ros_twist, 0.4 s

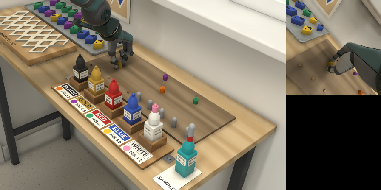R 699 215 26, 0 0 -100, 95 30 -1, 9, tips 15 29 124, 15 63 126, 6 43 74. Camera 206 -633 606, 46 67 -58, 84 -53 6

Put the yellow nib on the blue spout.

twist: {linear: {x: 0.001, y: 0.000, z: -0.005}, angular: {x: 0.00, y: 0.00, z: 0.00}}
gripper: {position: 0.000}
thumb: {thumb_x: 0.000, thumb_y: 0.007, thumb_z: -0.001}
index: {index_x: 0.002, index_y: -0.008, index_z: 0.000}
middle: {middle_x: 0.000, middle_y: 0.000, middle_z: 0.000}
